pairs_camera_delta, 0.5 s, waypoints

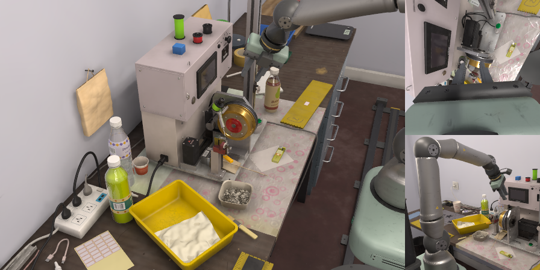R 139 -173 1231, -32 54 78, 93 32 16, 32. Camera 923, -2 -80 -60

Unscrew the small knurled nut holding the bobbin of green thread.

position x=-38 y=+32 z=+18 rotation rx=-23.4 ry=+23.7 rz=+42.5
